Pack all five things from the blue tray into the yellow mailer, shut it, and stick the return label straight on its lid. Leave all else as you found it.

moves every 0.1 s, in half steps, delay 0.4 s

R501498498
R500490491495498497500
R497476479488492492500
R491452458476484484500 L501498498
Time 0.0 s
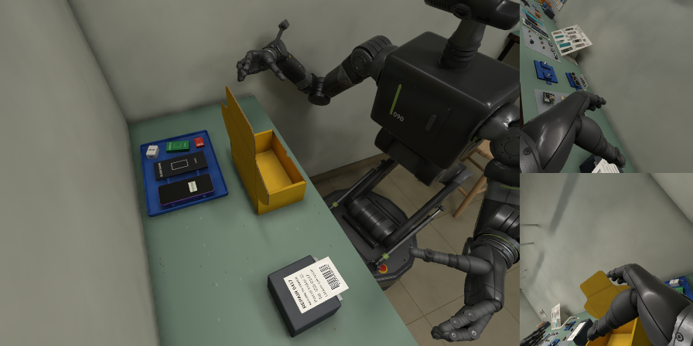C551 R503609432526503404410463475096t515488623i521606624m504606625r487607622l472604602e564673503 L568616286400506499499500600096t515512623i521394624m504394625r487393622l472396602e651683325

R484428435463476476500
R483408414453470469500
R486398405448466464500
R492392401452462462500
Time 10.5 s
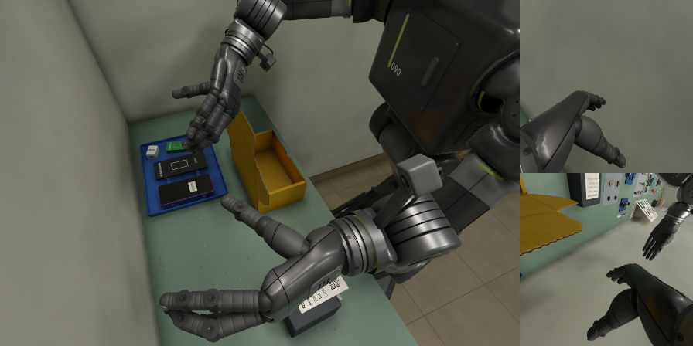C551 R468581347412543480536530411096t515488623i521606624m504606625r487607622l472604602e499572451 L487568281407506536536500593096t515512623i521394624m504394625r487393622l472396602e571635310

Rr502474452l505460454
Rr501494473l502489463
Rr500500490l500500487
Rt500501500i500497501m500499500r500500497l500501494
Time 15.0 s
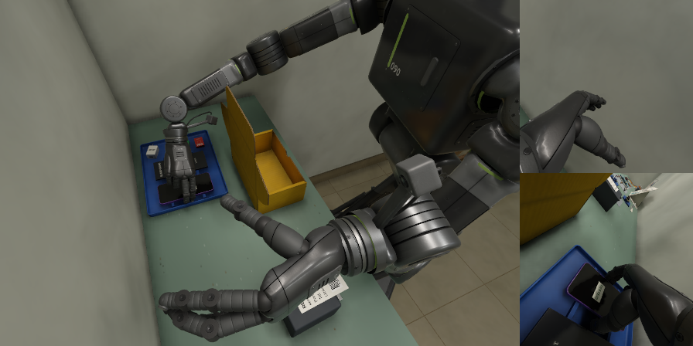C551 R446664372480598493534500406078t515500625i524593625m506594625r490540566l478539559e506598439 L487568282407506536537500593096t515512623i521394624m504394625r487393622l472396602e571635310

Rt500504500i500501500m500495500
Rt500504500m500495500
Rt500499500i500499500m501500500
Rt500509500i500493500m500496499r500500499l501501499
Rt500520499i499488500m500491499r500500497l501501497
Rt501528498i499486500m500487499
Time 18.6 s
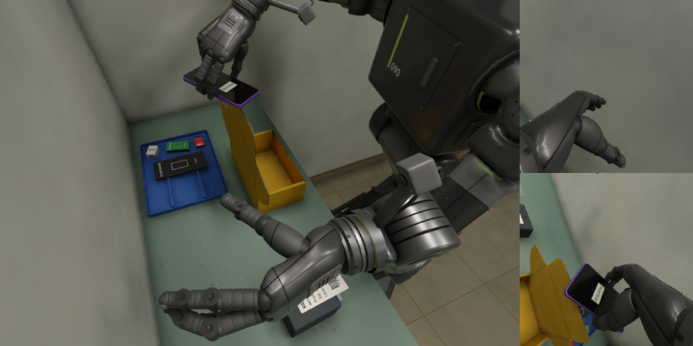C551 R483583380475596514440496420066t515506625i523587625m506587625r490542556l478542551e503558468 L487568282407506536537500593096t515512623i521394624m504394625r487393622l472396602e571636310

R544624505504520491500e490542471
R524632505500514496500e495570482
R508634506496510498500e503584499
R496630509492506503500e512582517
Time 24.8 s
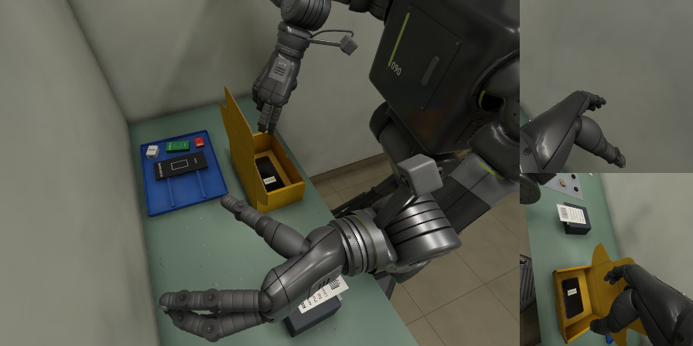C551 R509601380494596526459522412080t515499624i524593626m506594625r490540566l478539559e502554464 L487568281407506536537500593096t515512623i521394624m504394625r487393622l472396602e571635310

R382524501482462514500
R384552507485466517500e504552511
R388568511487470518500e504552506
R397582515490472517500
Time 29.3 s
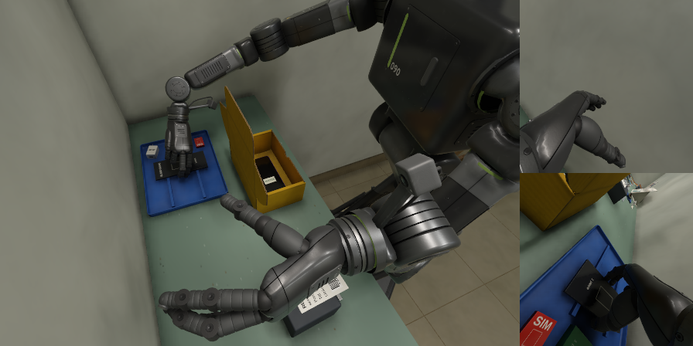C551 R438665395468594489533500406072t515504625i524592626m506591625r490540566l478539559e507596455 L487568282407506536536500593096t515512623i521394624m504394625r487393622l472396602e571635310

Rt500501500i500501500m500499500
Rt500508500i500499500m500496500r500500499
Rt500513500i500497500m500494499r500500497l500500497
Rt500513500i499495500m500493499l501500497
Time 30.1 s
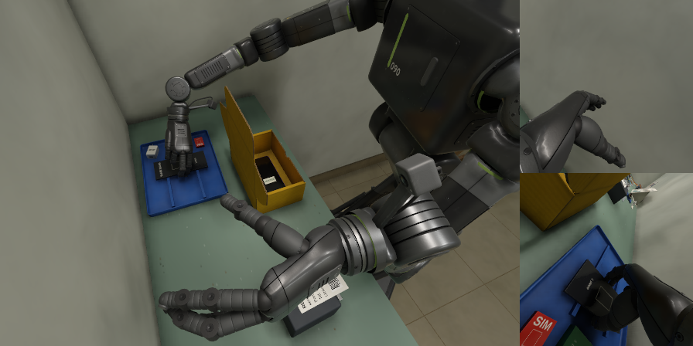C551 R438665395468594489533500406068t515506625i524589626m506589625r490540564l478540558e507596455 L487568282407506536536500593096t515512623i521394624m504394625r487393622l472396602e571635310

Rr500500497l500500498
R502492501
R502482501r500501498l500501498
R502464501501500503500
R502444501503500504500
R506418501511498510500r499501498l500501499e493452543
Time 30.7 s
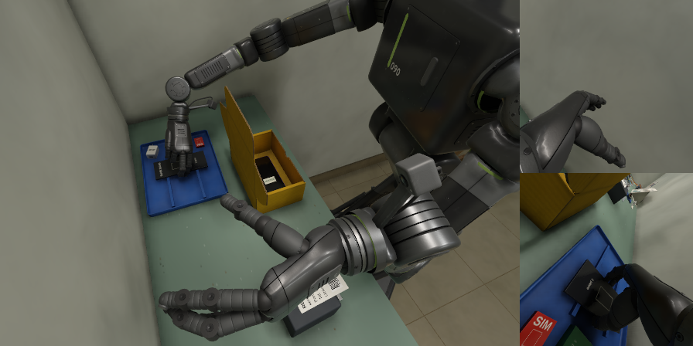C551 R438665395468594489533500406067t515506625i524588625m506588625r491540559l479540554e507596455 L487568282407506536536500593096t515512623i521394624m504394625r487393622l472396602e571635310

R513398502519496516500e493434552
R522382506530496521500
R531374510539498525500t501513499r500502499
R538372514543502527500
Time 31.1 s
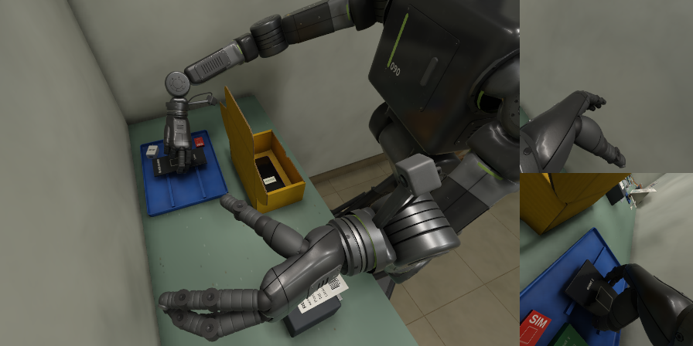C551 R438657395467594490533502406067t515506625i524588625m506588625r491541558l479541552e507592460 L487568282407506536537500593096t515512623i521394624m504394625r487393622l472396602e571635310

R544374519541506526500
R550376521538512523500
R554376526535516519500e498420510
R560380527532520517500e499420506
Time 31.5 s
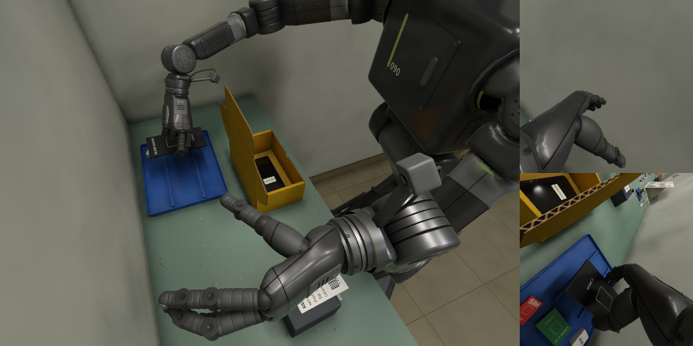C551 R441638397455589505534522409067t515506625i524588625m506588625r490542556l478542551e506580468 L487568282407506536537500593096t515512623i521394624m504394625r487393622l472396602e571635310

R567384527528524516500
R577394528524528514500
R586400528520532509500
R598418527513540506500
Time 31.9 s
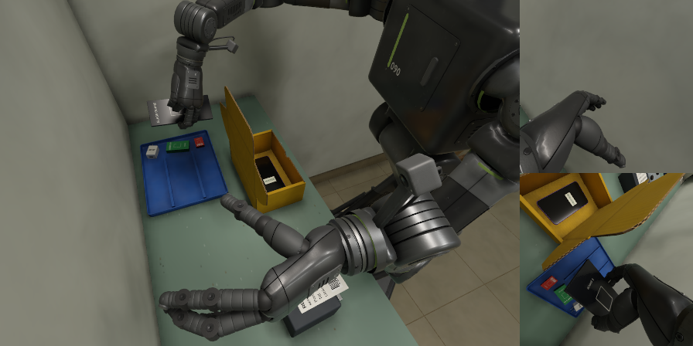C551 R450611402442574533520552417067t515506624i524588625m506588625r490543556l478542551e506561473 L487568282407506536537500593096t515512623i521394624m504394625r487393622l472396602e571635310

R608440520504546502500
R613476509494550499500
R611508500484552497500
R602546486476554495500e494514495
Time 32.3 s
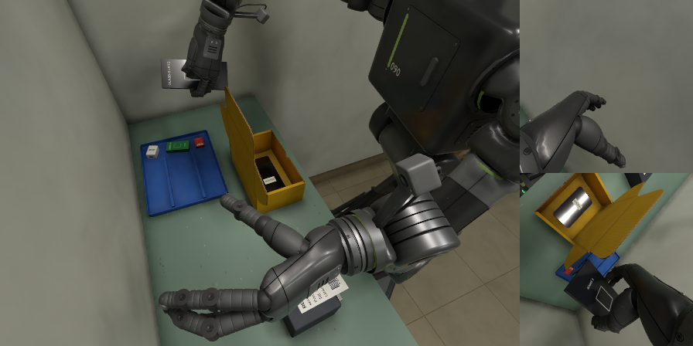C551 R465590409444563554500565424067t515506624i524588625m506588625r490543556l478542551e507550474 L487568282407506536537500593096t515512623i521394624m504394625r487393622l472396602e571635310

R587572475469552494500e491532491
R572596466466550497500e488548488
R559606460462546500500
R547612453463544504500
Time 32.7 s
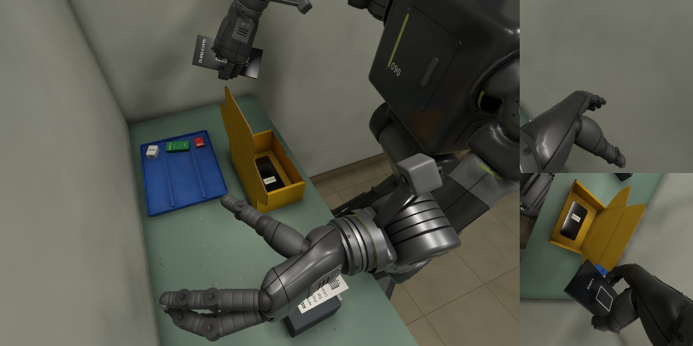C551 R484586411461565565477562425067t516506624i524588625m506588625r490543556l478542551e507548474 L487568282407506536537500593096t515512623i521394624m504394625r487393622l472396602e571635310

R538616449463542509500
R528616445464542514500
R523614442465542519500
R516606443466540524500
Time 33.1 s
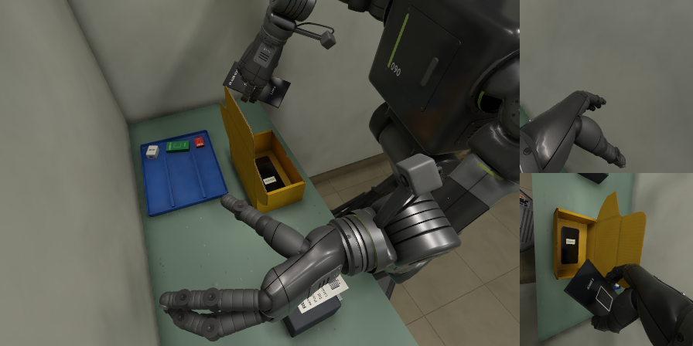C551 R499603405482579559453546425067t516506624i524588625m506588625r490543556l478542551e505556472 L487568282407506536537500593096t515512623i521394624m504394625r487393622l472396602e571635310

R510594447469536527500e503590446
R505568458475528524500e505566456
R502544472483518516500
R500522487491510509500
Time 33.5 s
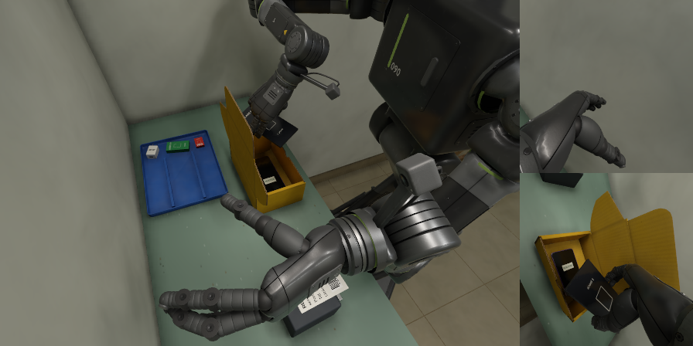C551 R505629392489591541427521435067t516506624i524588625m506588625r490543556l478542551e503578463 L487568282407506536536500593096t515512623i521394624m504394625r487393622l472396602e571635310

hold
hold
hold
hold
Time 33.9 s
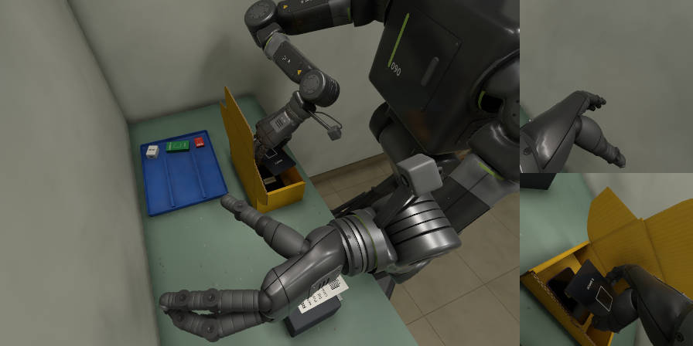C551 R506641385483594530416502446067t516506624i524588625m506588625r490543556l478542551e504587457 L487568281407506536536500593096t515512623i521394624m504394625r487393622l472396602e571635310

hold
hold
R499500502
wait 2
R502498501
hold
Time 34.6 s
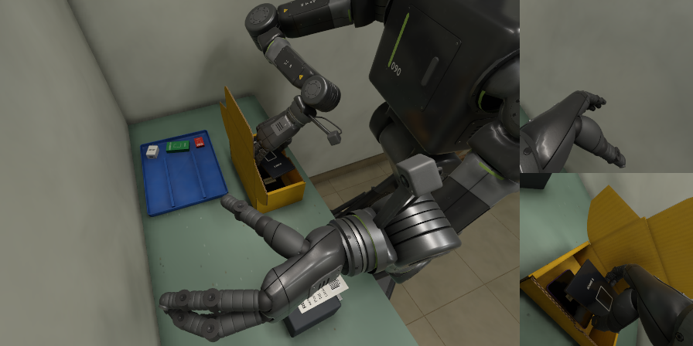C551 R506643384482594529415500447067t515506624i524588625m506588625r490543556l478542551e504588456 L487568282407506536536500593096t515512623i521394624m504394625r487393622l472396602e571635310

R502504501500504500500
R500514500500510500500
R498530499500516500500
R496546498499524502500
R498562499500524500500
R500572500500516500500e515538483
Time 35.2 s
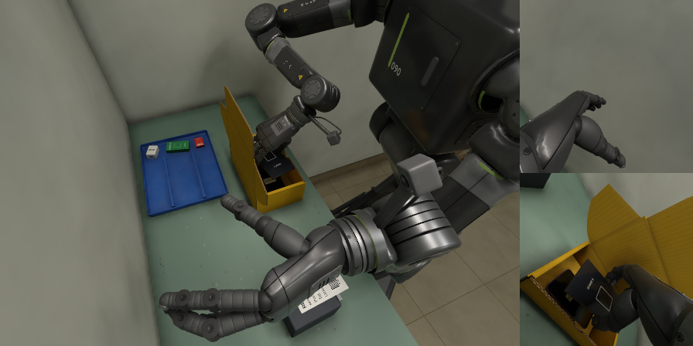C551 R506643384482594529415500448067t515506624i524588625m506588625r490543556l478542551e504589456 L487568282407506536536500593096t515512623i521394624m504394625r487393622l472396602e571635310

R499568502e511526490
R499558502499502502500
R502542501
R502524501
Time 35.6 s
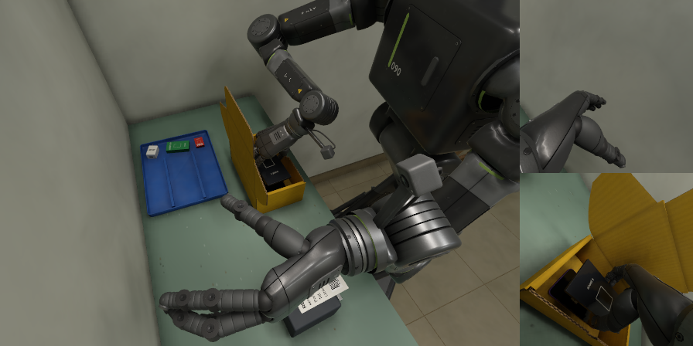C551 R505651384486594531408500460067t516506624i524588625m506588625r490543556l478542551e506595452 L487568282407506536536500593096t515512623i521394624m504394625r487393622l472396602e571635310

R502510501
hold
hold
Rt500509500i500496500m500495499
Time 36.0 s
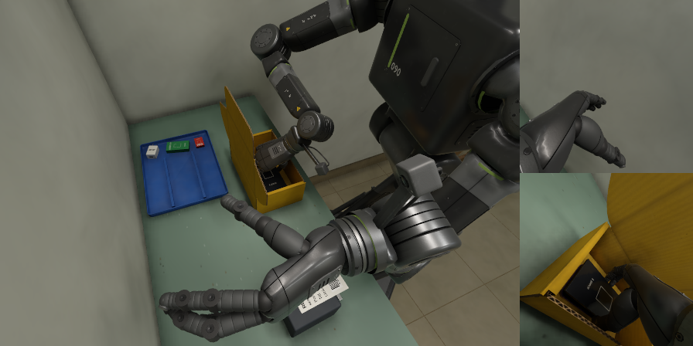C551 R505663384487594532407500463067t515506624i524588625m506588625r490543556l478542551e508600451 L487568282407506536536500593096t515512623i521394624m504394625r487393622l472396602e571635310

Rt500503500i500499500m500498500
Rt500499500i500501500m500501500
Rt500499500i500501500m500501500
Rt500499500i500502500m500502500
Rt500498500i500503500m500503500
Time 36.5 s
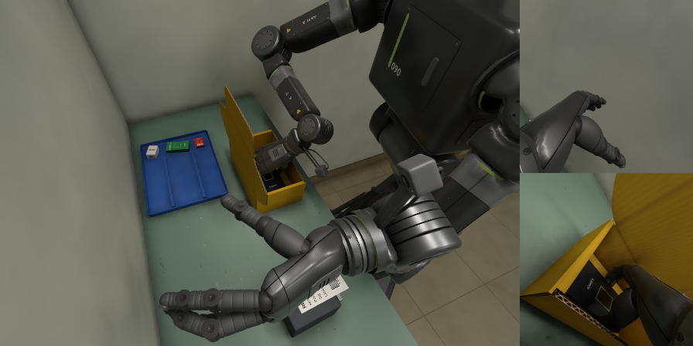C551 R505665384487594532407500463067t515506624i524588625m506588625r490543556l478542551e509601451 L487568282407506536536500593096t515512623i521394624m504394625r487393622l472396602e571635310

Rt500494500i500505500m500505500r500499501l500499501
Rt500495500r500499502l500500503
Rt500497500i500502500m500502500r500498506l500498505
Rr500499504l500499503
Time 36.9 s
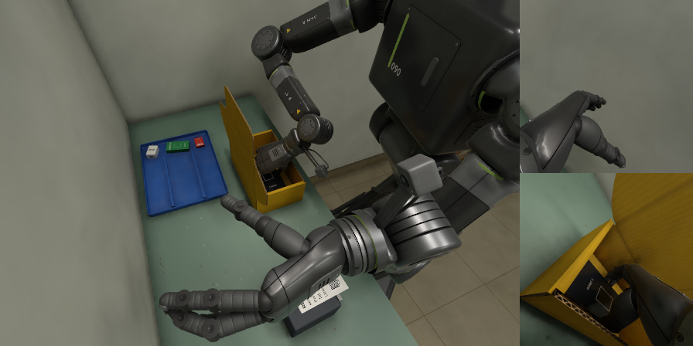C551 R505665384487594532407500463071t515504624i524589625m507590625r490543556l478542551e509601451 L487568282407506536536500593096t515512623i521394624m504394625r487393622l472396602e571635310

Rt500501500r500497504l501497504
Rr500498503l501499503
Rr500499503l501499503
Rr500500502
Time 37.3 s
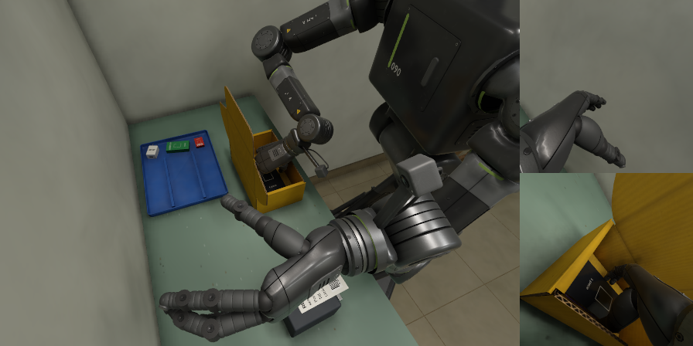C551 R505665384487594532407500463080t515499624i524594625m507594625r490542558l478541554e509601451 L487568282407506536536500593096t515512623i521394624m504394625r487393622l472396602e571635310

Rr500500502l500500501
R502496501r500501502
R502490501
R500476500
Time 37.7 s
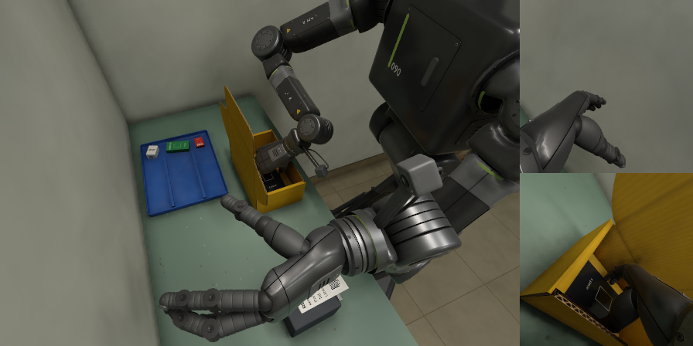C551 R505665384487594532407500463079t515500624i524594625m507594625r490539564l479539559e509601451 L487568282407506536536500593096t515512623i521394624m504394625r487393622l472396602e571635310

R499460502
R502438501500494500500
R504422502500488500500e480458508
R507414503500482500500e479450512
R513418506500478500500e482448514
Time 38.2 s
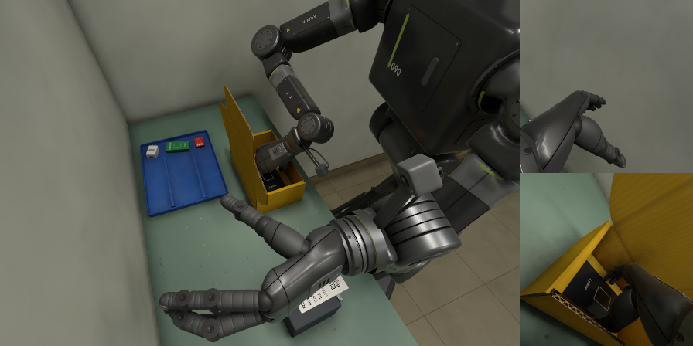C551 R505663384487594532407500463079t515500624i524594625m507594625r490540566l478539559e509600451 L487568282407506536537500593096t515512623i521394624m504394625r487393622l472396602e571635310

R514438507500482500500e490464515
R514458507500488500500
R511480505501494498500
R505490503
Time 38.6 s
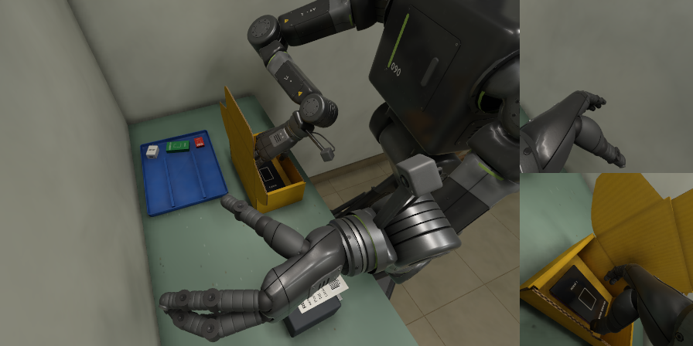C551 R506649384485594531410500456079t515500624i524594625m507594625r490540566l478539559e505593453 L487568282407506536537500593096t515512623i521394624m504394625r487393622l472396602e571635310

hold
hold
hold
Ri499500500m500499500
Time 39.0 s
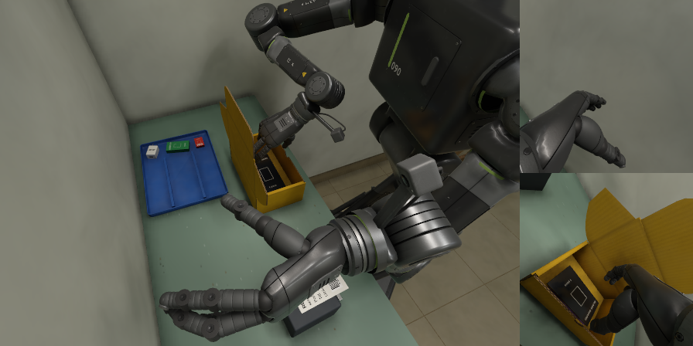C551 R508640385482594529414500448079t515500624i524594625m507594625r490540566l478539559e504588456 L487568282407506536537500593096t515512623i521394624m504394625r487393622l472396602e571635310

Rt500497500i498503500m499486497
Rt500493500i495508500m498462482
Rt500490499i494510499m499455463
Rt500491499i494508498m501467457
Ri496503498m501485471
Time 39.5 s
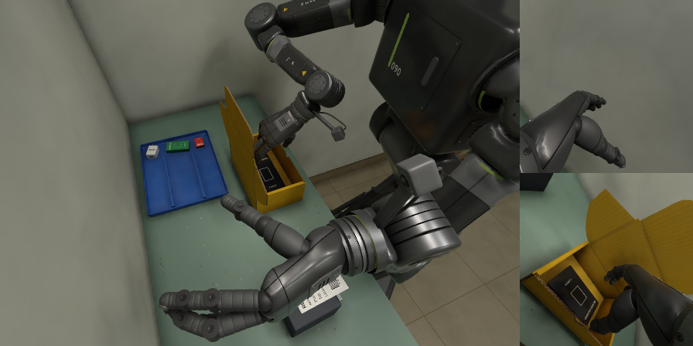C551 R508640385482594529415500448079t515500624i524594625m507593625r490540566l478539559e504588456 L487568282407506536536500593096t515512623i521394624m504394625r487393622l472396602e571635310

hold
Rm500498493
hold
R499490497502496501500t500505501i499495500
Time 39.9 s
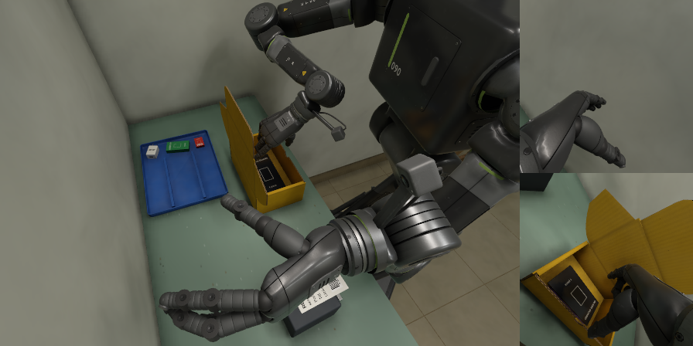C551 R508640385483594529415500448071t515489623i517605624m506546585r490540566l478539559e504588456 L487568282407506536536500593096t515512623i521394624m504394625r487393622l472396602e571635310

R496474494507492499500t500511501i499490500m500500499
R493444486513482495500t500512501i500491500
R489410481518470491500t500513500
R486382478519460487500t500512500i500494499e475408492
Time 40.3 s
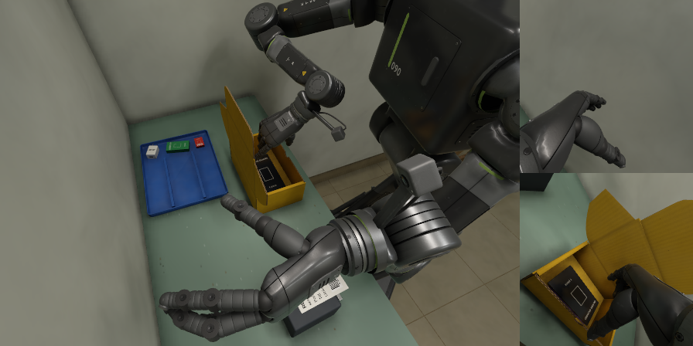C551 R508640385483594529415500448069t515488623i516601625m506543575r490540566l478539559e504588456 L487568282407506536536500593096t515512623i521394624m504394625r487393622l472396602e571635310

R486368482517456484500t500513500i500490500e481398507
R483364490510454483500t500506500i500490500
R477364498502452481500t500504500i500495500
R466374506496450480500t500503500i500497500
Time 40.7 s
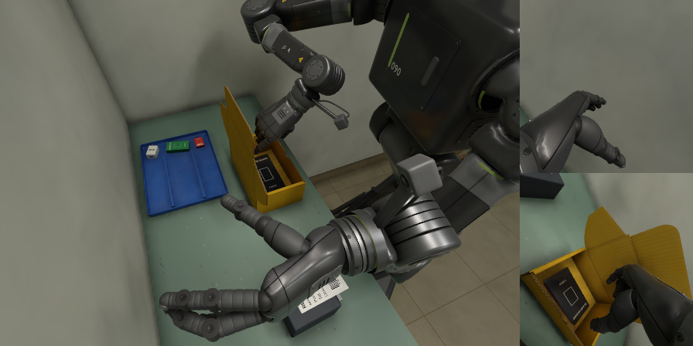C551 R506628383481592535423509436049t515503624i515590626m506543575r490540566l478539559e501581453 L487568282407506536536500593096t515512623i521394624m504394625r487393622l472396602e571635310

R450390512491448482500t500499500i500500499
R431420516486450487500t500503500i500495500m500500499
R410458517486454493500t500501500i500499500m500501500
R396500519487460498500t500503500i500497500
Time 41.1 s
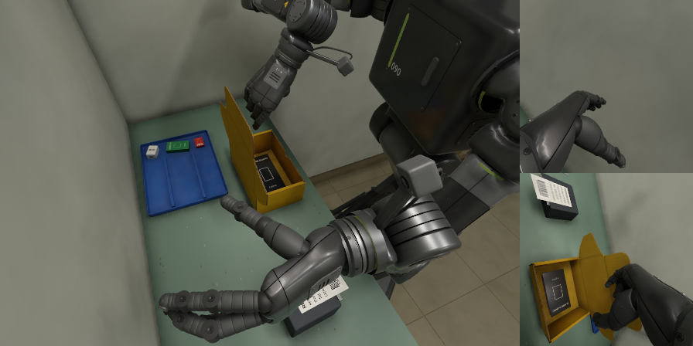C551 R502602380481592534448520417035t515511624i515580626m506543575r490540566l478539559e499563457 L487568281407506536537500593096t515512623i521394624m504394625r487393622l472396602e571635310

R389534520490466502500t500501500i500502500
R390562521493474506500
R393580520494480508500
R400590523498484510500
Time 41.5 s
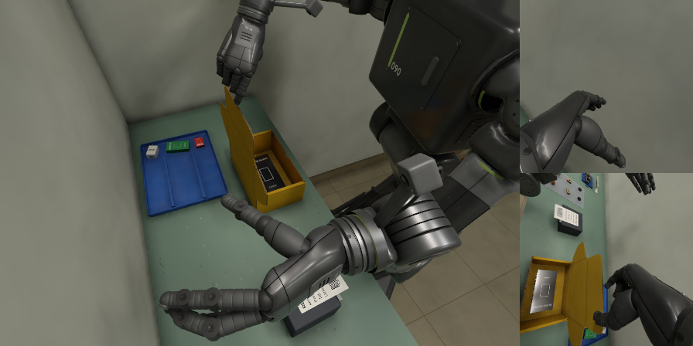C551 R488589382479596520479516404032t515514624i515578625m506544574r490540566l478539559e504560470 L487568282407506536537500593096t515512623i521394624m504394625r487393622l472396602e571635310

R407594527498486508500e505542498
R415598530498488508500e504538495
R418602532499490506500
R424606539499492506500
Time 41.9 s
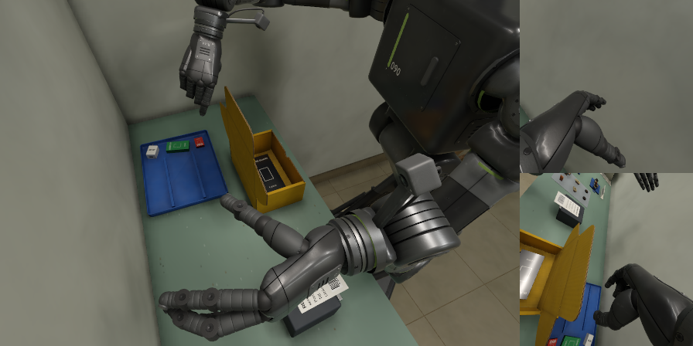C551 R466601386474596511495510401032t515514624i515579625m506544575r490540566l478539559e506568474 L487568282407506536536500593096t515512623i521394624m504394625r487393622l472396602e571635310

R430606544498492504500
R437606554496492503500
R442606561494492499500
R454602569493492497500
